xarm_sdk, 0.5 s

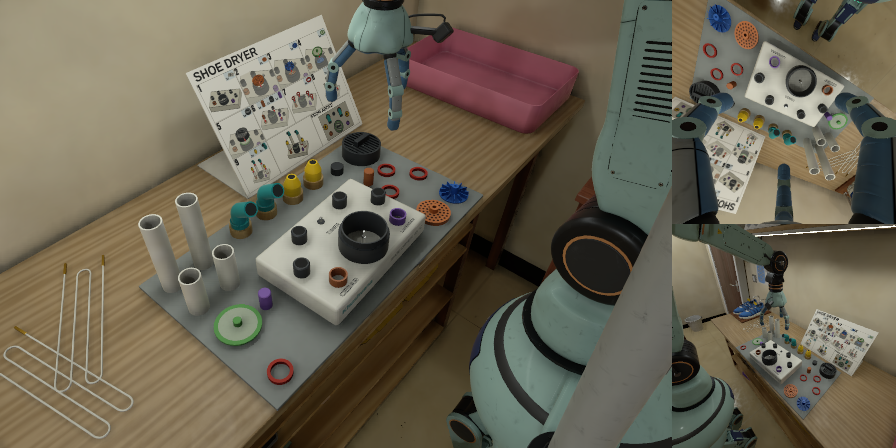R 388 -59 352, 0 0 -100, 4 100 0, 125, tips 0 -70 147, 61 35 147, -61 35 147. Base. Camera 2 531 756, 44 -56 -70, -78 -62 1
arm.set_servo_cartesian([388.5, -58.8, 351.7, 179.9, 0.1, 177.5])
arm.set_gripper_position(747)
arm.move_thumb(0.0, -70.4, 146.9)
arm.move_index(61.0, 35.2, 147.1)
arm.move_middle(-61.0, 35.2, 147.1)
base.move(0.0, 0.0, 0.0)

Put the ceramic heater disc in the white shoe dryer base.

arm.set_servo_cartesian([363.6, -126.4, 260.1, 180.2, -0.1, 167.0])
arm.set_gripper_position(550)
arm.move_thumb(0.0, -58.0, 146.8)
arm.move_index(43.3, 24.9, 146.9)
arm.move_middle(-43.3, 24.9, 146.9)
base.move(0.0, 0.1, 0.0)
